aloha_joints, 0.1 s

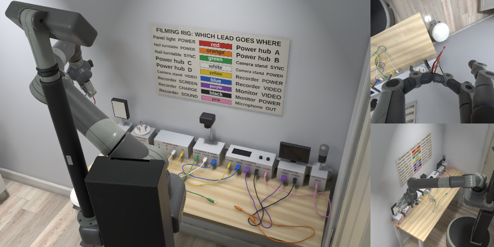R joints -80 50 -68 80 -113 -78 165, 594 411 414, 24 2 -97, 63 76 18, 0, tips 0 -11 159, 30 94 176, 0 7 161, -30 95 176. Torso joints 857. Base. Camera -809 -318 1312, 79 17 -59, 16 -99 -6
[-1.396, 0.872, -1.191, 1.392, -1.979, -1.369, 2.884, 0.00, 0.000, -0.011, 0.159, 0.030, 0.094, 0.176, 0.000, 0.007, 0.161, -0.030, 0.095, 0.176, 0.857, 0.000, 0.000, 0.000]

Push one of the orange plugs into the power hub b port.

[-1.396, 0.872, -1.191, 1.393, -1.979, -1.369, 2.884, 0.00, 0.000, -0.007, 0.156, 0.030, 0.094, 0.176, 0.000, -0.001, 0.156, -0.030, 0.096, 0.176, 0.857, 0.000, 0.000, 0.000]
